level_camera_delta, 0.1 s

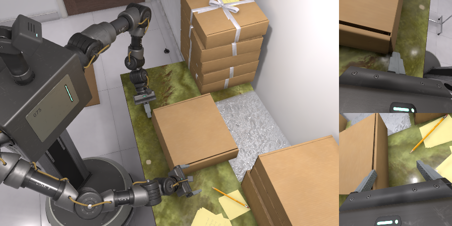R 75 1408 591, 60 67 43, 42 19 -89, 110. L -134 1465 971, 23 71 -66, -95 0 -32, 0. Camera 1491, -2 83 56, 100 2 0

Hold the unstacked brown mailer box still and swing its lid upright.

R500513498494500501500 L498498496499500500501
